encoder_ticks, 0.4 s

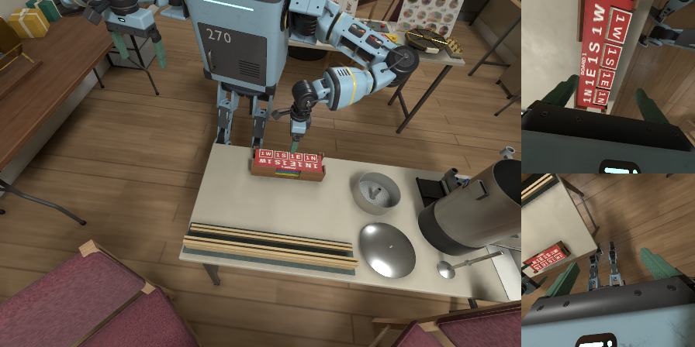R joints 108 32 -66 105 -78 114 -103, 409 -140 449, 0 0 -100, 0 -100 0, 110. L joints 67 76 -79 137 67 -80 -15, 277 316 157, 0 0 -100, -97 -23 0, 102. Torso joints 496. Base. Camera 923 343 833, -55 -12 -83, -30 95 6
3272,2410,1297,3247,1158,3347,876,110,2805,2915,1153,3609,2807,1133,1881,102,496,0,0,2048

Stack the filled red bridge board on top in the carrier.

done
